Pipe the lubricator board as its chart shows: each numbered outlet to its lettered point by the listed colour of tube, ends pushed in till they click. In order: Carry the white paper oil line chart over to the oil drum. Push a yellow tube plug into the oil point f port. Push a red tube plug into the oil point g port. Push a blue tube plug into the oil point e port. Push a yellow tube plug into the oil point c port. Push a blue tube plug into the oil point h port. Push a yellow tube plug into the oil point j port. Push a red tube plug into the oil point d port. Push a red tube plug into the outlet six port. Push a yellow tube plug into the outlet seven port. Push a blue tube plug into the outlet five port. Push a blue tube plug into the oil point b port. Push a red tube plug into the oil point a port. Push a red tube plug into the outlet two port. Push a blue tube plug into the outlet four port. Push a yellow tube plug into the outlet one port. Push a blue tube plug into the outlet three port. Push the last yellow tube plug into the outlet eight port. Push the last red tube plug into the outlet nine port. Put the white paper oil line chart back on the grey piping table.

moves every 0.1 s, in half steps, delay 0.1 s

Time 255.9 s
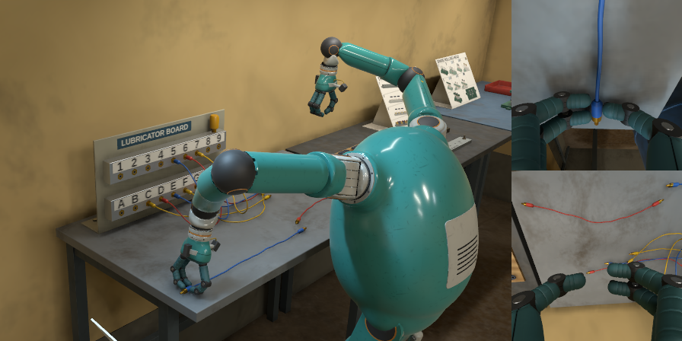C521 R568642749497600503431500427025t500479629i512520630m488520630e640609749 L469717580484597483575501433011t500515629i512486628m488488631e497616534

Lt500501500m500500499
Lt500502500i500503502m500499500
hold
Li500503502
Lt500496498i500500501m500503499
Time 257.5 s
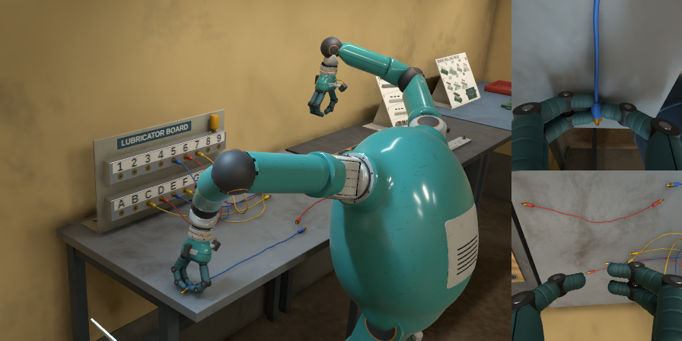C521 R568642749497600503431500427025t500479629i512520630m488520630e640609749 L469716580484597482574500433005t500512629i512490629m488489631e497615534

L480412544500526500500t500486491i500511495m500513493
L474412556500534500500i500511494m500514492
L467416564500538500500t500484489i500513493m500515491
L467424569499542498500
L464430576500544500500t500486491i500511494m500513493
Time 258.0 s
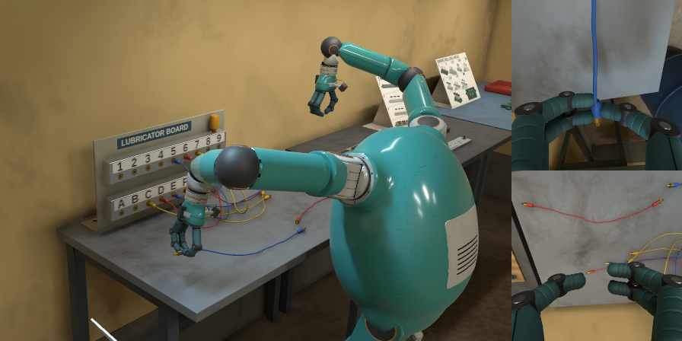C521 R568641749496600503431500427025t500479629i512520630m488520630e640609749 L462692594479597488552500414005t500512629i512490630m488490631e497612536

L460440581500548500500
L458450585500552500500
L458466591500554500500e465490560
L455482595500556500500e467490566
L454500596501558502500e468498571
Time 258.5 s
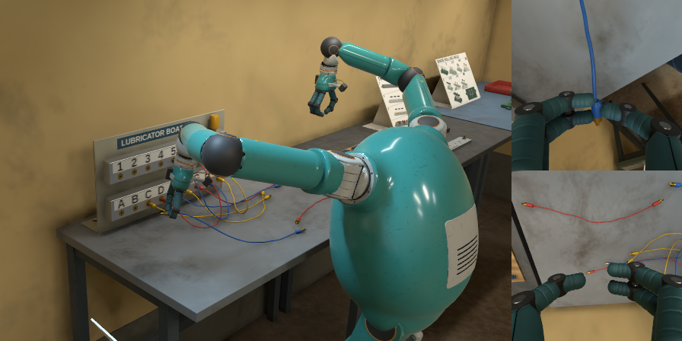C521 R568641749496600503431500427025t500479629i512520630m488520630e640608748 L451678618476597499506500400005t500512629i512490630m488490631e488609552

L454522593501558502500t500485490m500514492e467510576
L458536591501556502500t500483489i500513493m500515491
L458550585501552502500t500482487i500514492m500517490
L459566580502548499500t500481486i500515491m500518489
L460570577503544500500
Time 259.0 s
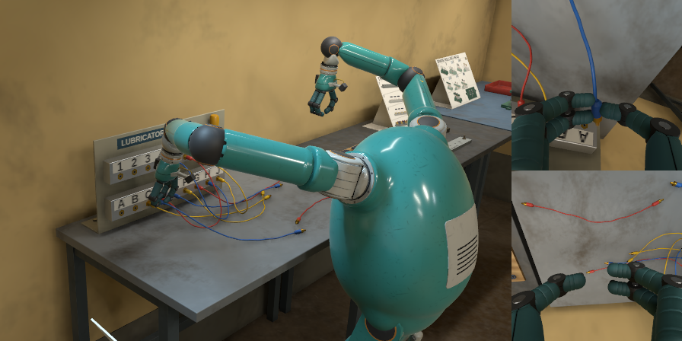C521 R568641749496600503431500427025t500479629i512520630m488520630e640609748 L440685641477597510460500408005t500512629i512490630m488490631e481613568

L459572570501538502500
L462572560501530502500
L477546537501516502500
L493518510
Lt500482487m500517489
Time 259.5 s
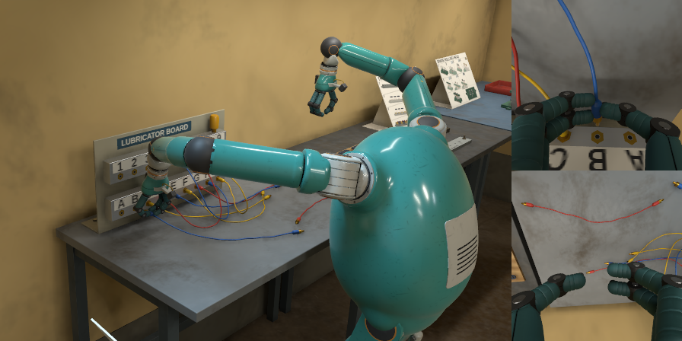C521 R568641749497600503431500427025t500479629i512520630m488520630e640609749 L430702659481597516434500425005t500512629i512490630m488490631e477626587

Lt500485490i500512493m500514492
Lt500486491i500511494
hold
hold
L497500500
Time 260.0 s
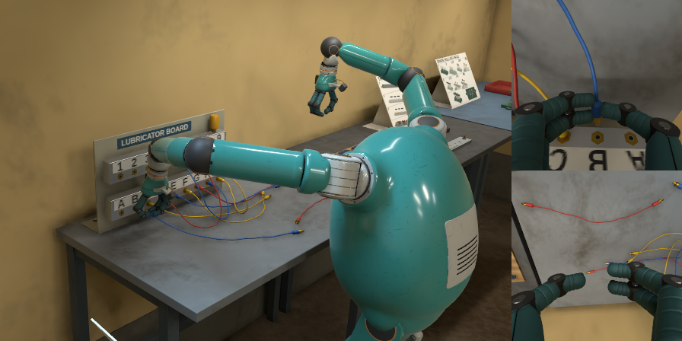C521 R568641749496600503431500427025t500479629i512520630m488520630e640609749 L430702658481597517434500425005t500512629i512490630m488490631e477626586

hold
hold
hold
L486500508498510497500
L472502516496520495500
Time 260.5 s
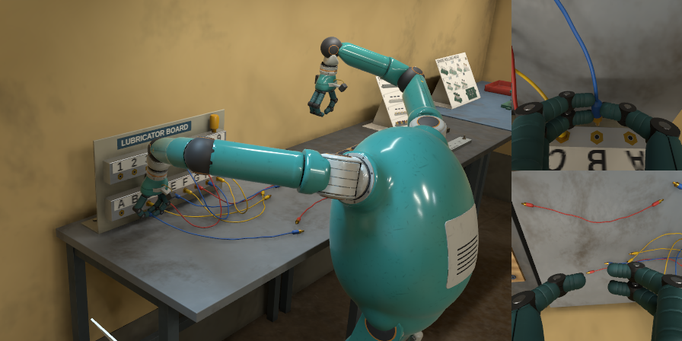C521 R568641749496600503431500427025t500479629i512520630m488520630e640609749 L430702658481597516433500426005t500512629i512490630m488490631e477627588

L473502520498516497500
L479500518499508498500e503506535
L485500513
L488500511
L488500511
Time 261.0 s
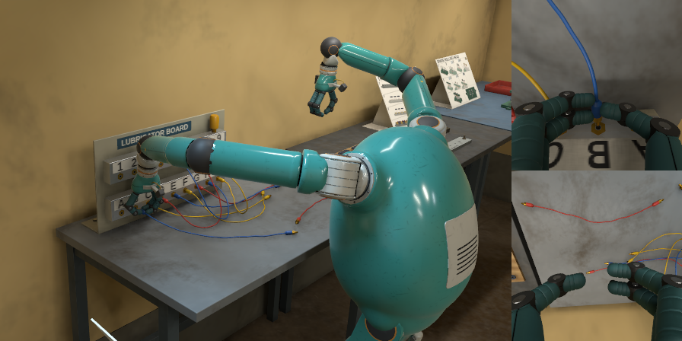C521 R568642749497600503431500427025t500479629i512520630m488520630e640609749 L424702662485598516426500433005t500512629i512490630m488490631e478630596

L488500511
L492500509501500502500t500485490i500512493
Lt500483488i500514492m500516491
Lt500481486i500515490m500517489
Li500516490m500518489
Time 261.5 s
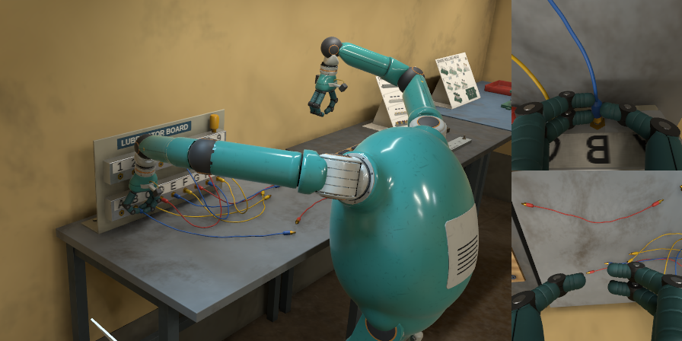C521 R568641749496600503431500427025t500479629i512520630m488520630e640609749 L422702664485598516426500432005t500512630i512490630m488490631e478631599

L496498505
L492498509
L488496514
L485496516
L481494519
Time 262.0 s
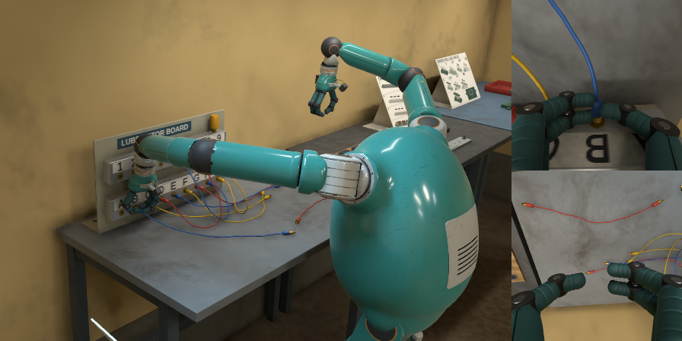C521 R568641749496600503431500427025t500479629i512520630m488520630e640609749 L422702664485598516426500432005t500512629i512490630m488490631e479632600

L486496515
hold
hold
hold
L496496505
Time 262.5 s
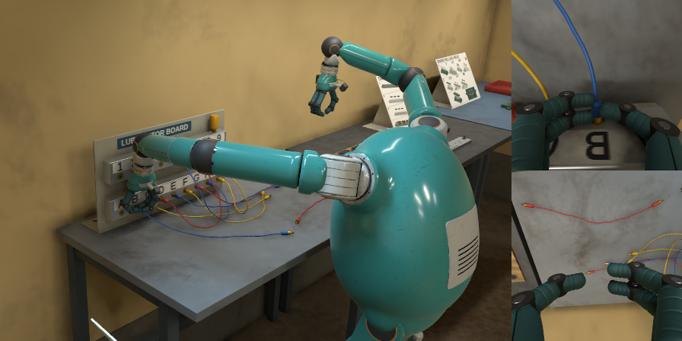C521 R568641749496600503431500427025t500479629i512520630m488520630e640609749 L421702665486598516426500432005t500512629i512490630m488490631e479633603

L505498496
L506498495
hold
hold
L501498502t500480485
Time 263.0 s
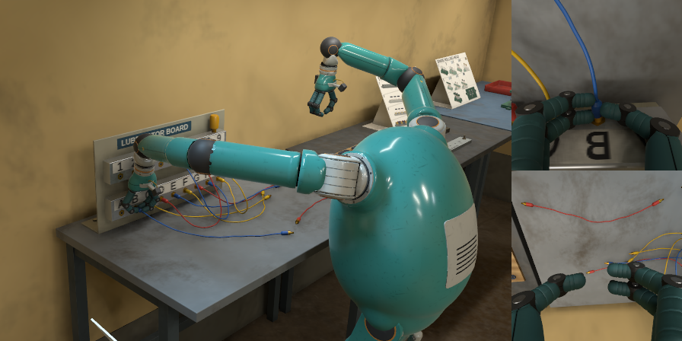C521 R568641749497600503431500428025t500479629i512520630m488520630e640609749 L421702665485597517426500432005t500512630i512490630m488490632e478632600

L500498503t500486490i500510494m500512492
L500498503t500498497i500500498m500501497
Lt500506500i500493500m500493499
Lt500508501i500492500m500491499
L498500501t500508501i500492501m500492500
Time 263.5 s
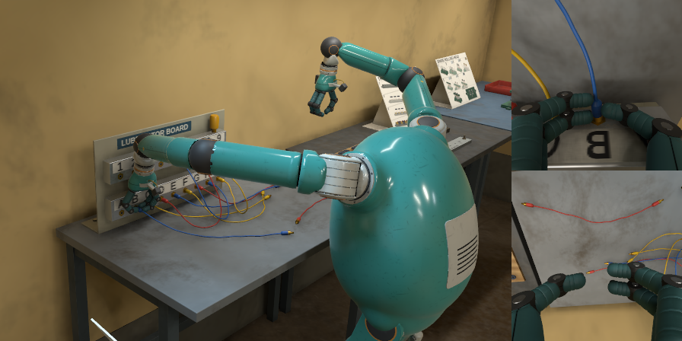C521 R568641749496600503431500427025t500479629i512520630m488520630e640609749 L421702665485597517426500432014t500517630i512485630m488485630e479632601

Lt500504500i500496500m500496500
Lt500500499i500499500m500499500
L502496496t500501499i500499500m500498500
L514482485t500501500
L528462474500496500500m500499500
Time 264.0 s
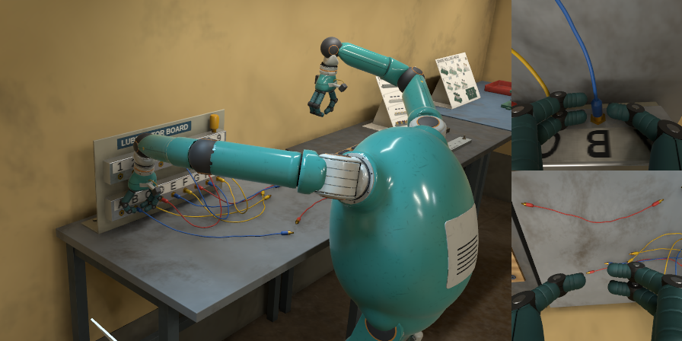C521 R568642749497600503431500427025t500479629i512520630m488520630e640609749 L421701665485597517426500432023t500520629i512481630m488481630e479632600

L536434468500492500500i500499500e499442441
L536410468500488500500
L527394475499484498500
L518392487499480498500
L514390499500476500500
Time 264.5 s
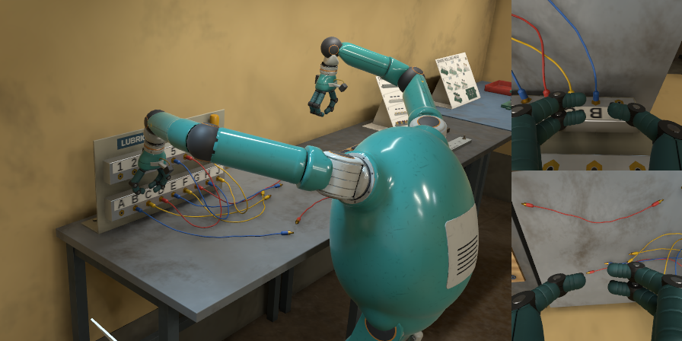C521 R568641749496600503431500427025t500479629i512520630m488520630e640609748 L430679657483597515434500425024t500521630i512480631m488480630e479618586

L524392505498470501500e515446507
L548406514498464501500e517444510
L574426523500460500500
L592446527500458500500
L600460528498456501500
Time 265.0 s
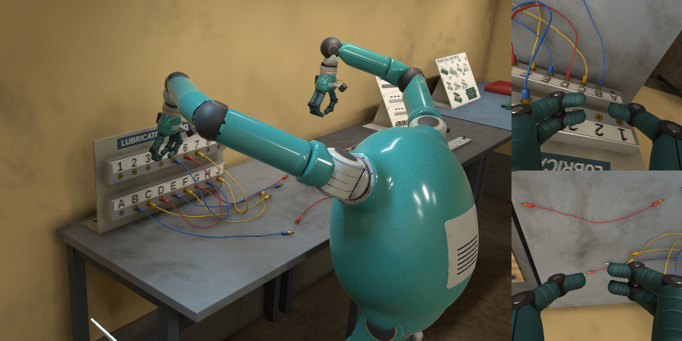C521 R568642749497600503431500427025t500479629i512520630m488520630e640609749 L443654661478597509461500408024t500521630i512480631m488480630e483604586

L607474531497456500500
L605484532499460498500e518468534
L608490532500460500500e520468537
L607494531500460500500e520472545
L608500532500462500500e522476551
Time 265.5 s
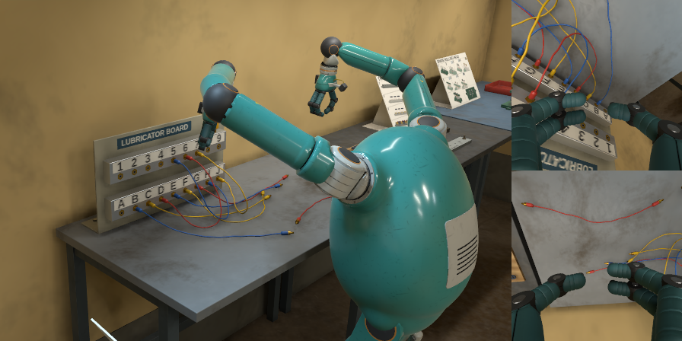C521 R568641749496600503431500427025t500479629i512520630m488520630e640609749 L475648670476597499503500400024t500521630i512480631m488480630e488593596

L608504532500462500500e525478554
L608502532500462500500e529478556
L608510532500462500500e531484562
L608508532500462500500e537482564
L607512531500460500500e541486566
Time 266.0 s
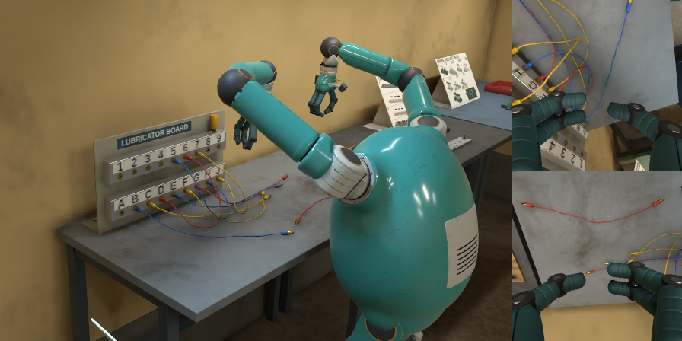C521 R568641749497600503431500427025t500479629i512520630m488520630e640609749 L502650678477597492535500406024t500521630i512480631m488480630e495589609

L604520530500460500500e543494568
L605522532503460500500e550490565
L603536531500460500500
L596544529500460500500
L589558526500458500500
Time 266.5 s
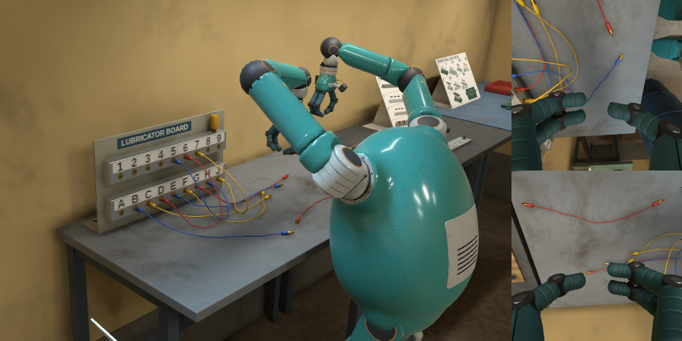C521 R568642749497600503431500427025t500479629i512520630m488520630e640609749 L532657686482597484567500426024t500521630i512480631m488480630e508587629

L575574522500458500500
L549592513502464499500e524536547
L526604508503470500500
L510610503500476500500
L503614500500478500500
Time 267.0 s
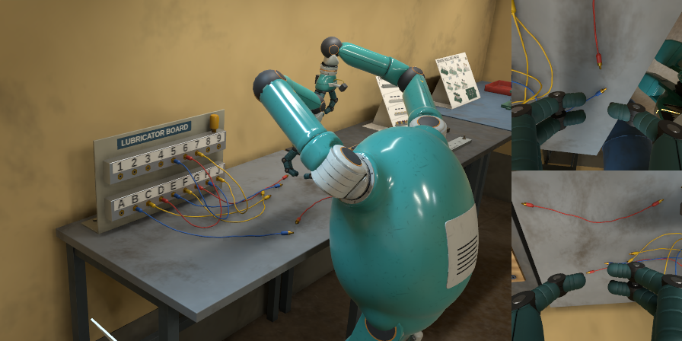C521 R568641749496600503431500427025t500479629i512520630m488520630e640609748 L546681691488597479588500452024t500521630i512480631m488480630e517596643

L500612500503480500500e497558527
L499602498502486499500e501554522
L499564498500492500500
L500518500
hold
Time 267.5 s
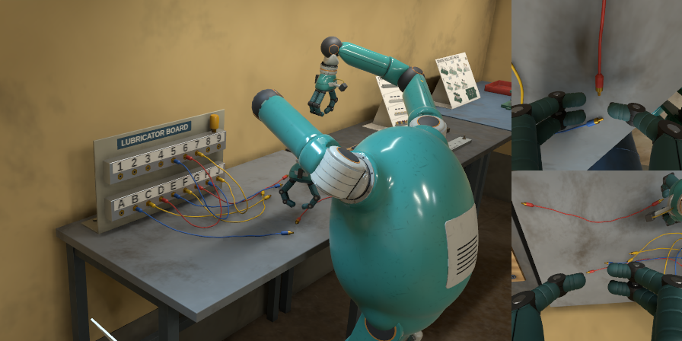C521 R568641749496600503431500427025t500479629i512520630m488520630e640608748 L546705691491597477594500465024t500521630i512480631m488480630e517610650

L500500500
L500504503
L504530505502496499500
L506556508500492500500
L505556506500494500500
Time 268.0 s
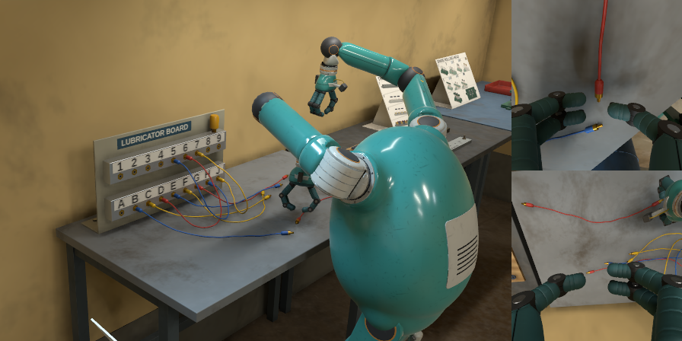C521 R568641749496600503431500427025t500479629i512520630m488520630e640608748 L547709691492597477594500467024t500521630i512480631m488480630e517613651

L501540502
L500524500
L500516500
L502510499
hold
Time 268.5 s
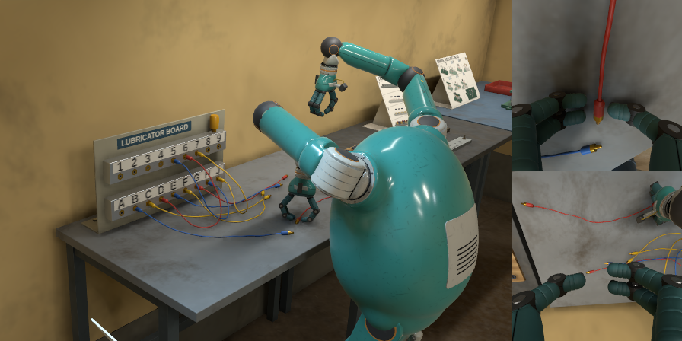C521 R568641749496600503431500427025t500479629i512520630m488520630e640608748 L547717692492597477595500469024t500521630i512481628m488480630e518620653

Li500498503
Li500498504
Lt500496500i500501503m500504500
L504508499t500495500i500502503m500505500
L506508498i500503502m500505500
Lt500497500m500505500
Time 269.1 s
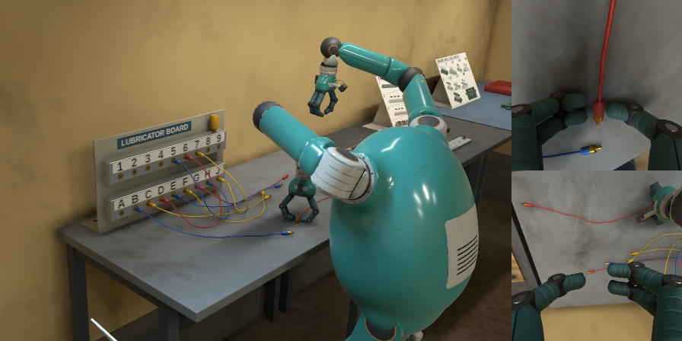C521 R568642749497600503431500427025t500479629i512520630m488520630e640609748 L547717692492597478595501469019t500518629i512482628m488483630e518620653

Lt500497500i500502502m500505500
Li500502503m500505500
Lt500497500m500505500
Lt500502500i500502503m500499500
Li500502502
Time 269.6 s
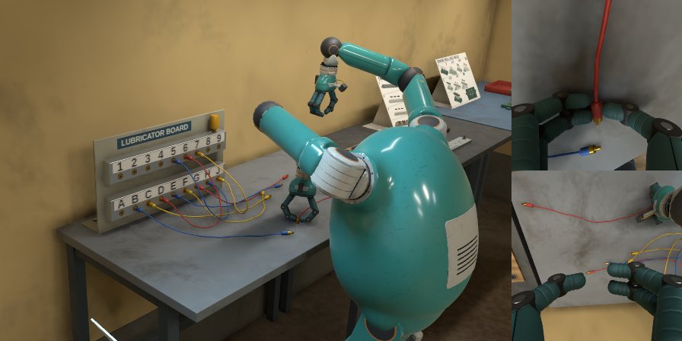C521 R568641749497600503431500427025t500479629i512520630m488520630e640608748 L547717692492597478595501469010t500514629i512485628m488489631e518620653

Li500502502
Li500502503
hold
Li500502503
Li500502502
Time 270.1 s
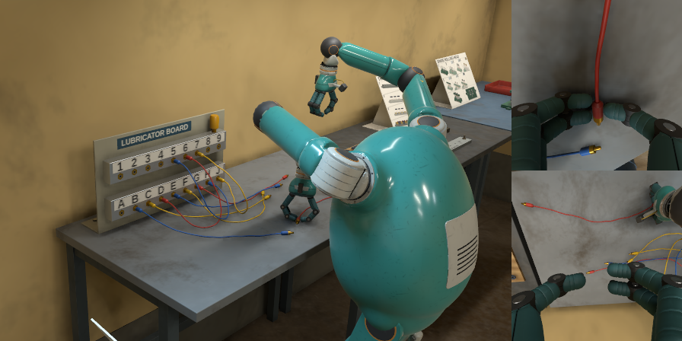C521 R568641749497600503431500427025t500479629i512520630m488520630e640608748 L547717692492597478595501469012t500516629i512487628m488487631e518620653

Li500502502
Li500502502
Li500502503
Li500502503
Lt500499500i500497502
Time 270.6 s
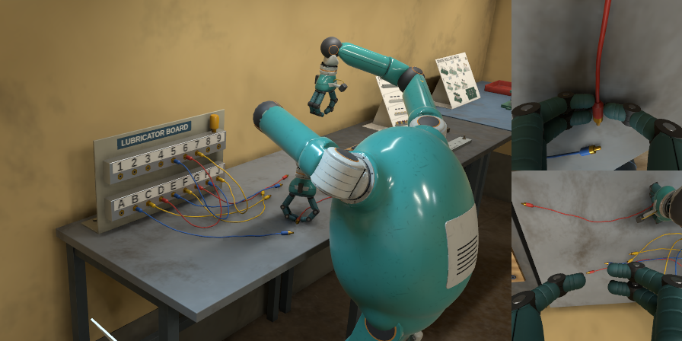C521 R568641749497600503431500427025t500479629i512520630m488520630e640608748 L547717692492597478595501469011t500516629i512490628m488487631e518620653

Lt500492496i500502500m500506497
Lt500485491i500508496m500512493
Lt500482488i500513494m500515491
hold
Lm500515492
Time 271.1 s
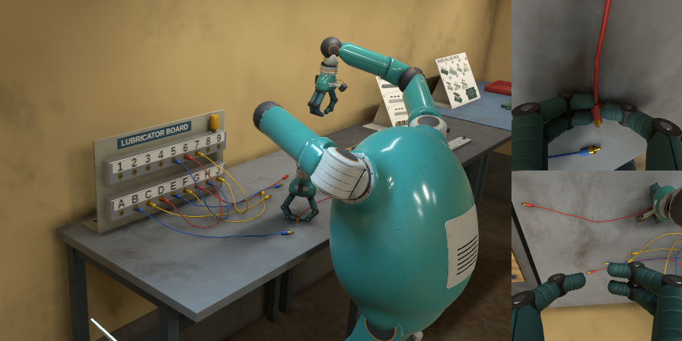C521 R568641749496600503431500427025t500479629i512520630m488520630e640608748 L547717692492597478595501469005t500512628i512490627m488489629e518620653

Lt500484489i500513494
hold
Lt500483489i500514494
hold
hold
hold
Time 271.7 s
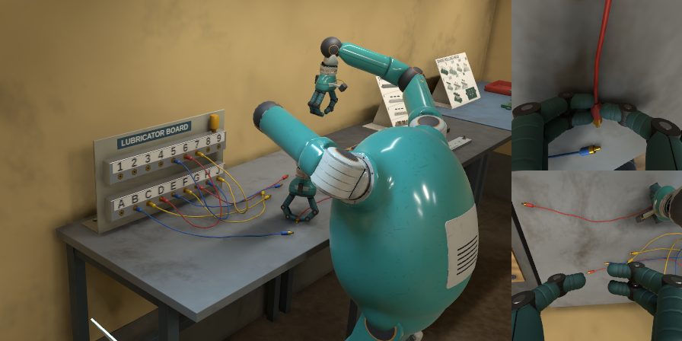C521 R568641749496600503431500427025t500479629i512520630m488520630e640608748 L547717692492597478595501469005t500511628i512490628m488489630e518620653

L502502496t500483488m500516491
L497482492497504500500
L488454487497508500500e489460485
L468424476500518500500t500485490i500512494m500514492e476436468
L456410463497528500500t500487492i500510495m500513494e463430450
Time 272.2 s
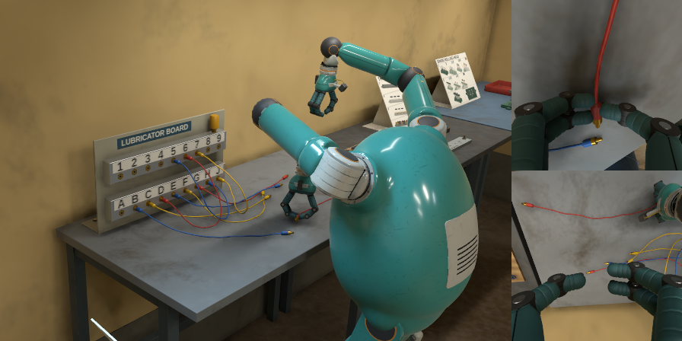C521 R568641749496600503431500427025t500479629i512520630m488520630e640609749 L546713691491597477594500466004t500511629i512490629m488489630e517615652

L445408456497534500500t500486491i500511494m500513493e459430441
L440414452497538500500t500484489i500513493m500515492e457434432
L436418450497540500500t500482488i500514492m500516491
L433418450497540502500t500482487i500515491m500517490
L430424449496540501500t500481486
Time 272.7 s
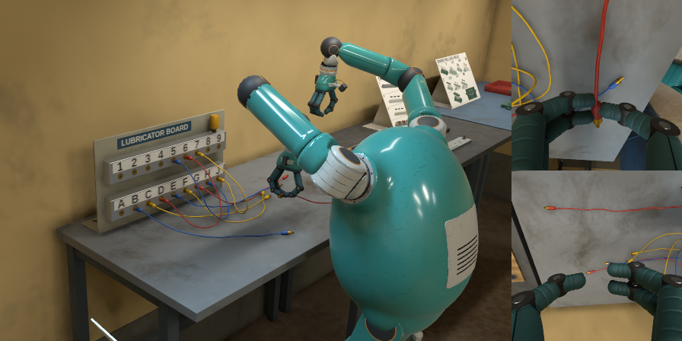C521 R568641749496600503431500427025t500479629i512520630m488520630e640608748 L531688679484597481578501437004t500511629i512491630m488490631e506597634

L429424451497540500500m500518489
L424428451499540498500e468466402
L420430452500540500500t500482487i500514491m500517490
L417434454500538500500t500484489i500513493m500515491
L412438458499538498500t500486491i500511494m500513493
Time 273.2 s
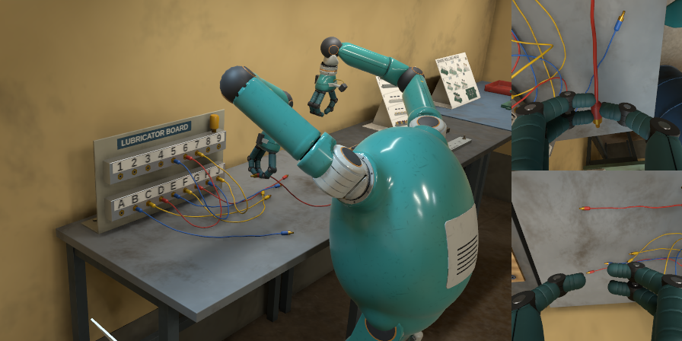C521 R568641749496600503431500427025t500479629i512520630m488520630e640609749 L511668665477597488549501413004t500511629i512491630m488490631e495587608

L406444460498538497500
L401454463499538496500e486510416
L395464468500538497500
L393476472500538497500
L392500475499538496500t500485490i500512493m500514492
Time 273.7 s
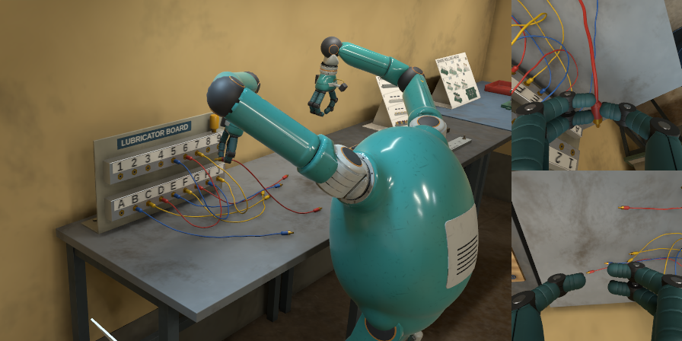C521 R568641749496600503431500427025t500479629i512520630m488520630e640608748 L481653654477597498512501401004t500512629i512491630m488490631e489591580

L392522478500540497500t500486491i500511494m500513493
L394544481500542500500
L404560484500542500500t500485490i500512493m500514492e487532485
L413574487501538502500t500483488i500513492m500516491
L421582491502536503500t500482487i500515491m500517490
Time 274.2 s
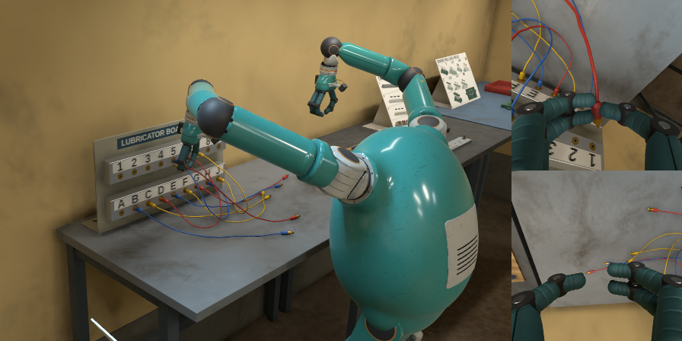C521 R568641749496600503431500427025t500479629i512520630m488520630e640609749 L453663648480598506474500403004t500512629i512491630m488490631e485601573

L424588494502536503500t500481486i500516490m500518489
L428590496502536503500
L430594497502534503500
L433594500502532503500e483550527
L433594507501528502500e484554539
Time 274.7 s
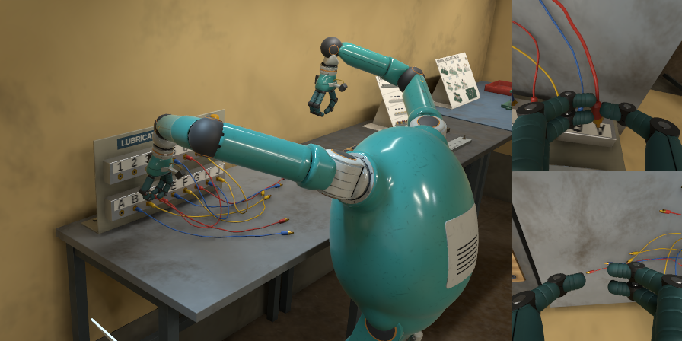C521 R568641749496600503431500427025t500479629i512520630m488520630e640609748 L434685646480597513447500415004t500512630i512491630m488490631e481612575

L438588511501522502500e486560545
L464558509501514502500e491542529
L489514505
L502502503t500482487i500515491m500517490
Lt500485490i500512493m500514492
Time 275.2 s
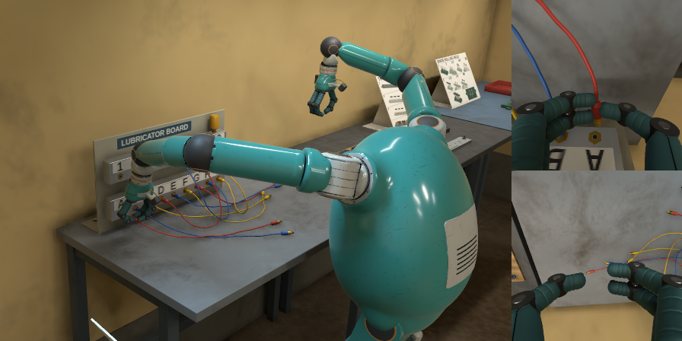C521 R568641749496600503431500427025t500479629i512520630m488520630e640609749 L421702647481597517433500425004t500511629i512491630m488490631e478623583

Lt500486490i500511493
hold
hold
L501498502
hold
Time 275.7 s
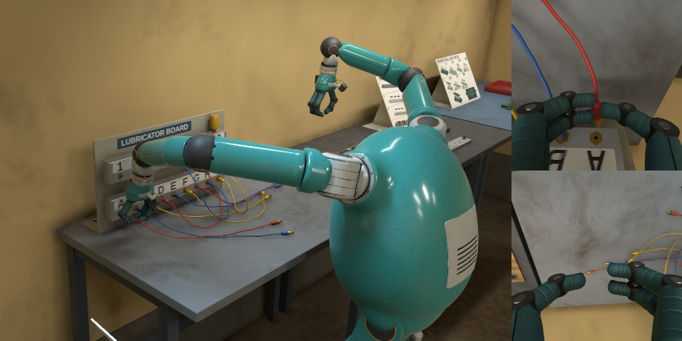C521 R568641749497600503431500427025t500479629i512520630m488520630e640609749 L421702648481597517434500425004t500512629i512491630m488490631e478623583

hold
hold
L485502511499510498500
L473504517496520495500
L473504520496516495500
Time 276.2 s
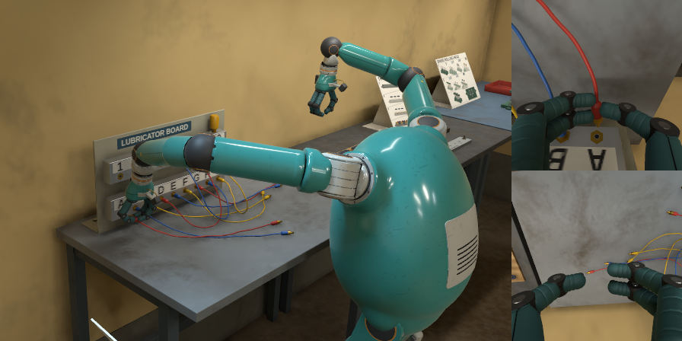C521 R568641749496600503431500427025t500479629i512520630m488520630e640609749 L420702649482597517431500427004t500512630i512491630m488490631e478624585

L479502518
L485500513
L489500508
L487500509
L487500512
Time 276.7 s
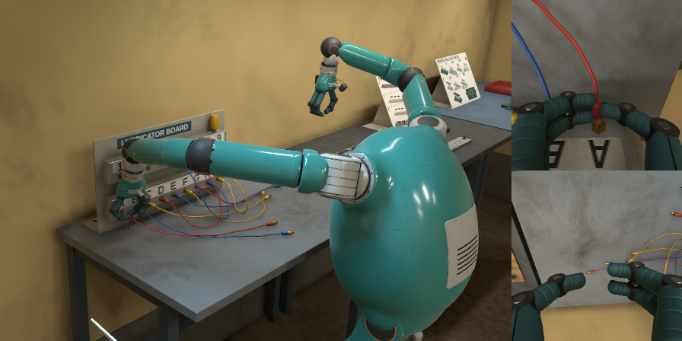C521 R568641749496600503431500427025t500479629i512520630m488520630e640609749 L415702653485598516426500432004t500512630i512491630m488490631e478630595

L490498510501500502500t500485490i500512493
Lt500483488i500514492m500516491
Lt500481486i500515490m500517489
Li500516490m500518489
hold
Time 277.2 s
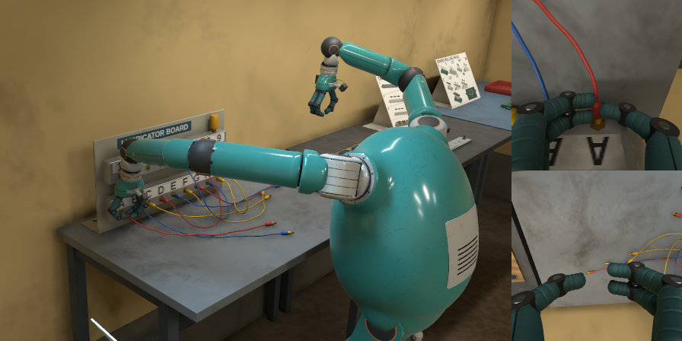C521 R568641749496600503431500427025t500479629i512520630m488520630e640609749 L414703654485598516426500432004t500511630i512491631m488490631e478631597

L492496509
L486496515
L481494519
L480494520
L485496516
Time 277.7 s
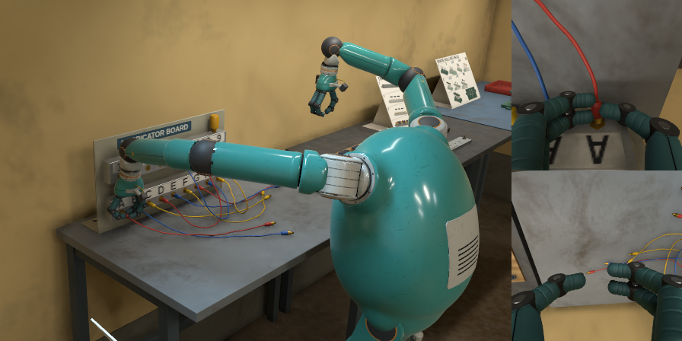C521 R568641749496600503431500427025t500479629i512520630m488520630e640609749 L413702655485598516426500432004t500511630i512491631m488490632e479632600

hold
hold
hold
L496496505
L505498496
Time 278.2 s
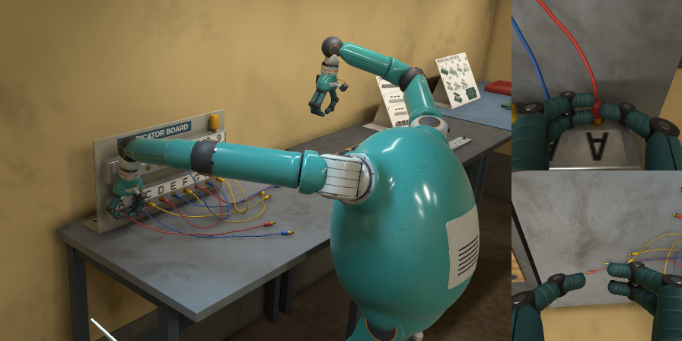C521 R568641749496600503431500427025t500479629i512520630m488520630e640609749 L413702655485598516426500432004t500512630i512491631m488490632e478632600

L505500496
L506498498
Lt500481486i500515491m500517489
Li500515490
L503500498t500480485i500516490m500518488
